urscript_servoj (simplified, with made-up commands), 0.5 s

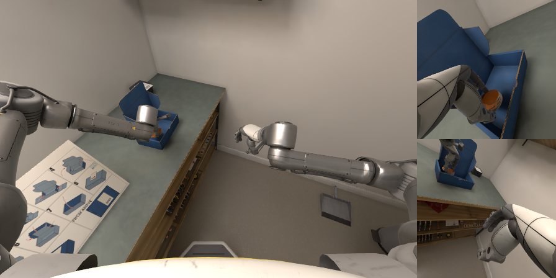R joints 37 58 -64 131 21 -62 61, 547 -155 151, 8 4 -100, 90 43 9, 51, tips 13 17 134, 25 84 135, 7 85 135, -11 43 71. L joints 74 53 -110 98 36 -61 122, 699 290 79, 1 1 -100, -86 -52 -1, 30, tips 13 -17 134, 16 -77 135, 7 -48 68, -11 -46 61. Torso joints 868. Base. Head 0 50. Camera 132 0 701, 63 0 -77, 0 -100 0
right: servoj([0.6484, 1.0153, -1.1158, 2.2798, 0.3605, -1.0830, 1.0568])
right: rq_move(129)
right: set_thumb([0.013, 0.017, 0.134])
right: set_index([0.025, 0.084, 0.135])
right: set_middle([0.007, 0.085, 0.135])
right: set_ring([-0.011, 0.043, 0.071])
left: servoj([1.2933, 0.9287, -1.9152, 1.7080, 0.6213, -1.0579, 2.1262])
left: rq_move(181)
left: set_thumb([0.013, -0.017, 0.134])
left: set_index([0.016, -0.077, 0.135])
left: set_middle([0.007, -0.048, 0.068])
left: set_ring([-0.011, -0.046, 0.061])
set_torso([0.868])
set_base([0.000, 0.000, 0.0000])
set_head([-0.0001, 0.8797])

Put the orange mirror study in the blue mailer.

right: servoj([0.6523, 1.0181, -1.1140, 2.2851, 0.3656, -1.0870, 1.0578])
left: servoj([1.2121, 0.8511, -1.9348, 1.5859, 0.5592, -1.0077, 2.1770])
left: rq_move(219)
left: set_thumb([0.014, -0.026, 0.133])
left: set_index([0.017, -0.068, 0.134])
set_torso([0.865])
set_base([0.000, 0.000, -0.0003])
